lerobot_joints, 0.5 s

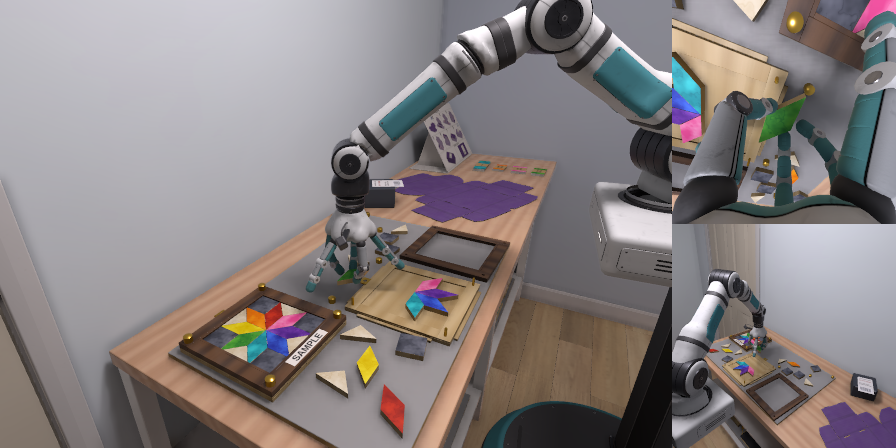R joints -25 45 84 0 50 64, 619 266 82, 1 0 -100, 78 -62 0, 35, tips 0 -26 147, 108 -35 133, 14 19 146, -15 21 147, -105 -34 136. Torso joints 693. Base. Camera 296 937 520, 43 -81 -40, -89 -46 -3
{"j1.pos": -25.4, "j2.pos": 45.1, "j3.pos": 84.4, "j4.pos": 0.0, "j5.pos": 49.9, "j6.pos": 63.8, "grip.pos": 22, "thumb_x.pos": 0.0, "thumb_y.pos": -26.2, "thumb_z.pos": 146.8, "index_x.pos": 107.9, "index_y.pos": -35.1, "index_z.pos": 133.0, "middle_x.pos": 14.3, "middle_y.pos": 19.3, "middle_z.pos": 145.9, "ring_x.pos": -15.1, "ring_y.pos": 21.4, "ring_z.pos": 146.8, "little_x.pos": -105.2, "little_y.pos": -34.4, "little_z.pos": 135.9, "t1.pos": 693.5, "forward.pos": 0.0, "left.pos": 0.0, "turn_left.pos": 0.0}

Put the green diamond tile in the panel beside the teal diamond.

{"j1.pos": -28.7, "j2.pos": 36.5, "j3.pos": 104.3, "j4.pos": 0.2, "j5.pos": 38.9, "j6.pos": 69.4, "grip.pos": 20, "thumb_x.pos": 0.0, "thumb_y.pos": -24.6, "thumb_z.pos": 146.3, "index_x.pos": 108.3, "index_y.pos": -35.3, "index_z.pos": 132.6, "middle_x.pos": 14.3, "middle_y.pos": 19.2, "middle_z.pos": 145.9, "ring_x.pos": -13.5, "ring_y.pos": 19.5, "ring_z.pos": 146.2, "little_x.pos": -109.5, "little_y.pos": -35.7, "little_z.pos": 131.8, "t1.pos": 693.5, "forward.pos": 0.0, "left.pos": 0.0, "turn_left.pos": 0.0}
